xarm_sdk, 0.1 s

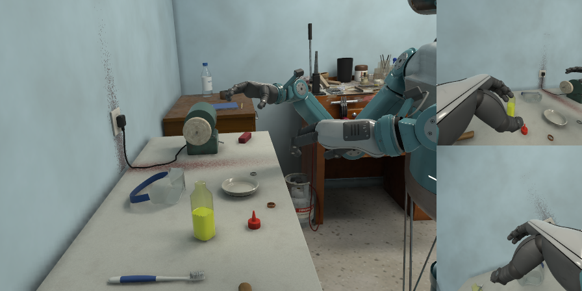R 600 -125 260, 36 91 -19, 90 -29 33, 76, tips 15 2 125, 21 93 126, 4 94 125. L 482 222 221, 29 -72 -63, -95 -11 -30, 47, tips 16 -17 124, 24 -79 125, 6 -79 125. Camera 625 863 453, 6 -95 -31, -100 -4 -7
right.set_servo_cartesian([600.4, -124.8, 260.4, 120.8, -67.6, 129.5])
right.set_gripper_position(674)
right.move_thumb(15.2, 2.0, 125.0)
right.move_index(21.1, 92.6, 126.0)
right.move_middle(4.1, 93.6, 125.4)
left.set_servo_cartesian([482.2, 221.6, 220.9, -154.2, -45.8, -102.4])
left.set_gripper_position(412)
left.move_thumb(15.7, -17.4, 124.2)
left.move_index(23.6, -78.5, 125.3)
left.move_middle(6.4, -79.4, 125.0)

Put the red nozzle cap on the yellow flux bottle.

right.set_servo_cartesian([618.0, -89.1, 234.6, 123.1, -70.2, 124.3])
right.set_gripper_position(711)
right.move_thumb(15.2, -1.0, 124.5)
right.move_index(21.1, 93.8, 125.8)
right.move_middle(4.1, 94.2, 125.3)
left.set_servo_cartesian([517.0, 189.4, 194.8, -155.9, -37.5, -100.2])
left.set_gripper_position(439)
left.move_thumb(14.8, -14.0, 124.2)
left.move_index(23.6, -79.4, 125.2)
left.move_middle(6.4, -78.5, 124.9)
